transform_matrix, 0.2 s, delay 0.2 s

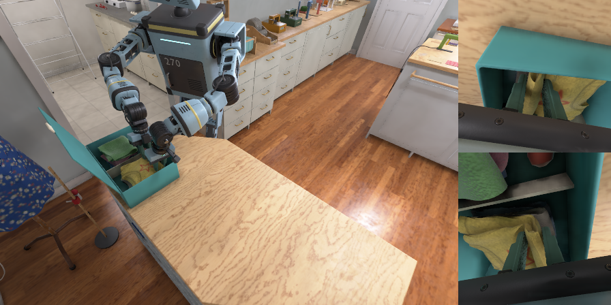R 554 69 78, 22 17 -96, -91 39 -14, 24. L 592 161 80, 2 -27 -96, 91 -40 13, 24. Base. Camera 1084 698 818, -66 -28 -70, -39 92 0
right matrix: -0.356 -0.909 0.217 0.554 -0.904 0.394 0.168 0.069 -0.238 -0.136 -0.962 0.078; gripper: 0.024
left matrix: 0.424 0.905 0.019 0.592 0.875 -0.404 -0.265 0.161 -0.232 0.129 -0.964 0.080; gripper: 0.024
base: 0.000 0.000 0.000

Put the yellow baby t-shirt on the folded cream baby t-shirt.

right matrix: -0.373 -0.915 0.150 0.546 -0.896 0.398 0.195 0.072 -0.239 -0.062 -0.969 0.096
left matrix: 0.409 0.912 -0.042 0.584 0.882 -0.406 -0.241 0.164 -0.236 0.062 -0.970 0.100
